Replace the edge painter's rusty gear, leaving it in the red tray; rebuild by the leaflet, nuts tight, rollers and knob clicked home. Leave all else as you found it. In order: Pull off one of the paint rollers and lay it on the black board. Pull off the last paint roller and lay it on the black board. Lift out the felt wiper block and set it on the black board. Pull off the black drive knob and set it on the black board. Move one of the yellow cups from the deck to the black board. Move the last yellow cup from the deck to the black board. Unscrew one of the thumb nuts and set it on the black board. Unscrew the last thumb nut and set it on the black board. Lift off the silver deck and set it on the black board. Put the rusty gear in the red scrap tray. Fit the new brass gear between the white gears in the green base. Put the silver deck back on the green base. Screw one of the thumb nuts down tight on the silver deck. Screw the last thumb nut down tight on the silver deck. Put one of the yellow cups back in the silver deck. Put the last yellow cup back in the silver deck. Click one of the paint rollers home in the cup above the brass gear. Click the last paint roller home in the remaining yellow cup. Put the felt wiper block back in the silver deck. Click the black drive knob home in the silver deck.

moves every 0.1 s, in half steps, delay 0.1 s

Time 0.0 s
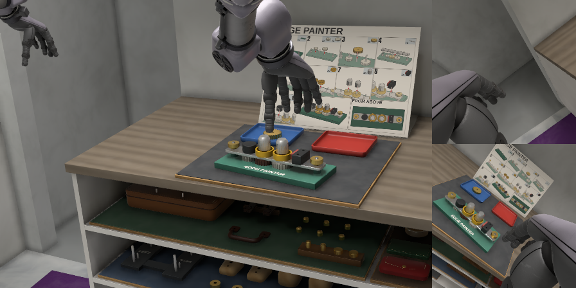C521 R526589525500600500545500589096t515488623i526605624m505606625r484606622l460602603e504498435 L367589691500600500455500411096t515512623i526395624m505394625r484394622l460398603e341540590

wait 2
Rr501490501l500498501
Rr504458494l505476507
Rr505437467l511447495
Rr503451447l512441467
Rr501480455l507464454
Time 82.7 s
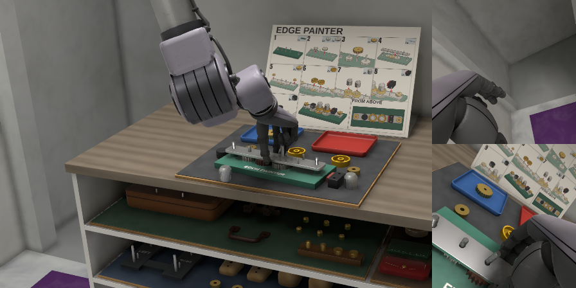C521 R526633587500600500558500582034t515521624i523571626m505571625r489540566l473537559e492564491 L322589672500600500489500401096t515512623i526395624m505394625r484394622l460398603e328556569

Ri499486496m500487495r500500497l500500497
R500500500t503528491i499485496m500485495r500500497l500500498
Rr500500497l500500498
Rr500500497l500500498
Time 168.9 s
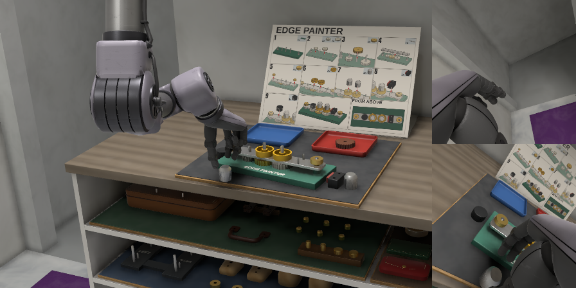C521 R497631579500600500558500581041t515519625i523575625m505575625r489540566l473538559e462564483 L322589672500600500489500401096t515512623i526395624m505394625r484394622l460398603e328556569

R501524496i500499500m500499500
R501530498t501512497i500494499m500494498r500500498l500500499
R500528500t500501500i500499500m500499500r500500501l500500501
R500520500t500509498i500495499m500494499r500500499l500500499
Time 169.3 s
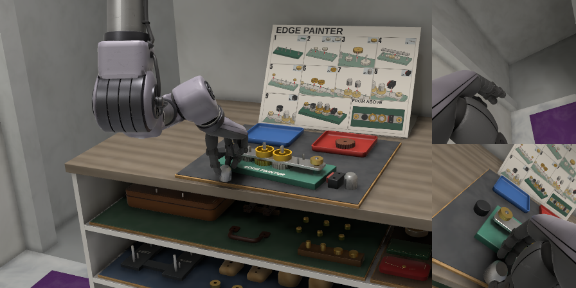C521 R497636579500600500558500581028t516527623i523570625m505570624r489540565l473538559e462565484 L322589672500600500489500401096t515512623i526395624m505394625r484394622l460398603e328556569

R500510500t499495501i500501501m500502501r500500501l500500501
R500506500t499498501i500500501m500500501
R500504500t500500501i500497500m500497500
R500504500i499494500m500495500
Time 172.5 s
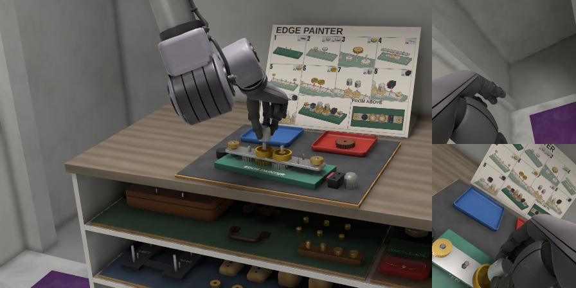C521 R521619590500600500558500581018t515530624i522563625m505564625r488543556l472540550e491564490 L322589672500600500489500401096t515512623i526395624m505394625r484394622l460398603e328556569

R499500502
hold
R500502500
R500506500
R500510500
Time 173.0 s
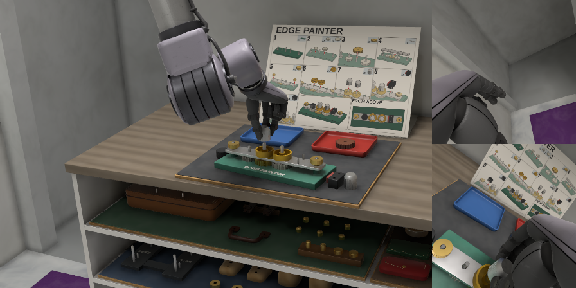C521 R521620591500600500558500581018t515530624i522563625m505564625r488543556l472540550e491564490 L322589672500600500489500401096t515512623i526395624m505394625r484394622l460398603e328556569

R499510502
R500508500
R500506500
R500506500
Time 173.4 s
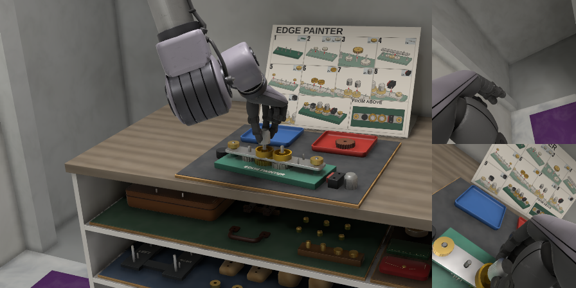C521 R521622591500600500558500581018t515530624i522563625m505564625r488543556l472540550e490564491 L322589672500600500489500401096t515512623i526395624m505394625r484394622l460398603e328556569

hold
hold
hold
R500506500t505537483i498479492m500481492
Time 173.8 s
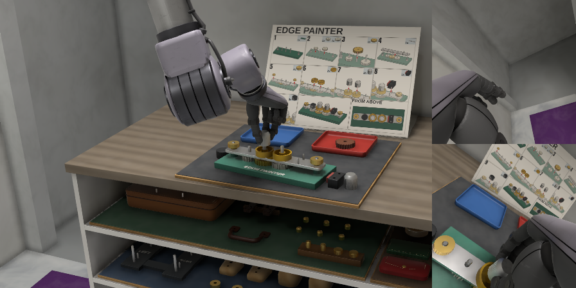C521 R521622591500600500558500581018t515530624i522563625m505564625r488543556l472540550e490565491 L322589672500600500489500401096t515512623i526395624m505394625r484394622l460398603e328556569

R500514500t506539481i498478491m500480491
R500514500
R500512500m500480490
R500512500
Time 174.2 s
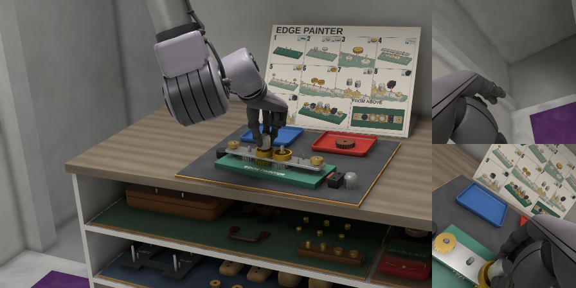C521 R521625591500600500558500581018t515531624i522563625m505563625r488543556l472540550e489565491 L322589672500600500489500401096t515512623i526395624m505394625r484394622l460398603e328556569

R500516500
R501520498
R499524497
R499516497
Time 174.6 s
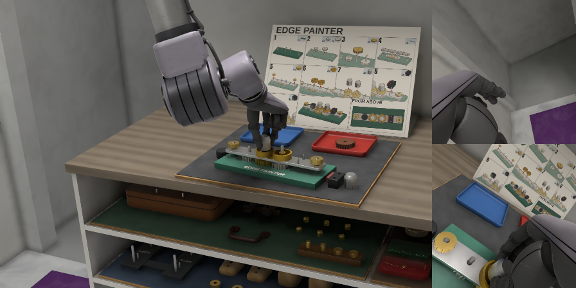C521 R521626591500600501558499581017t516529624i522561624m505562623r488543556l472540550e488565492 L322589672500600500489500401096t515512623i526395624m505394625r484394622l460398603e328556569

R500506496
R500496496
R500490496
hold
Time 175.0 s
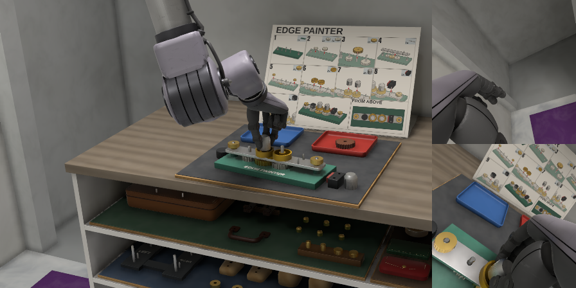C521 R521625591500600500558500581017t516530624i522562625m505562624r488543556l472540550e489565492 L322589672500600500489500401096t515512623i526395624m505394625r484394622l460398603e328556569

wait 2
R501494498t503531487i499484494m500485493
R501498498t501511497i500494498m500495498
Rt500499500i500501500m500500501
R499496497m500501500
R499490497
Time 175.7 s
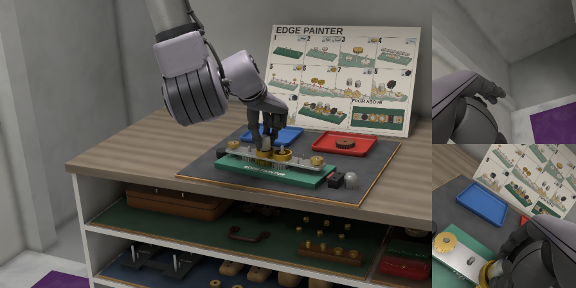C521 R521625591500600501558499581021t517528625i522564625m505564625r488543556l472540550e489565492 L322589672500600500489500401096t515512623i526395624m505394625r484394622l460398603e328556569

R501480498t500500499i500500499m500500499
R500464500t500498499i500501499m500501499
R503456497t500497499i500501499m500502499
R524466482t500494500i501505500m500506500r500499504l500499503
